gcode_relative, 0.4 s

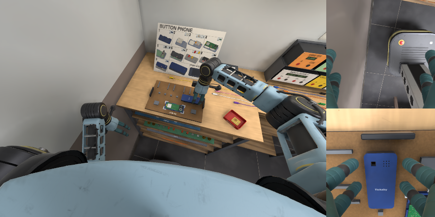R 531 -150 902, 0 0 -100, -99 16 0, 56, tips 19 -36 131, 19 36 131, -19 35 131, -19 -36 131. L 289 293 853, 0 0 -100, 0 -100 0, 112, tips 19 66 131, 19 -66 131, -19 -66 131, -19 66 131. Base. Camera 120 8 1439, 50 6 -86, 12 -99 0

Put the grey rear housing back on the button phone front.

T1 G91 G1 X0.0 Y0.5 Z-14.5 A0.0 B0.0 C0.0 S57.0
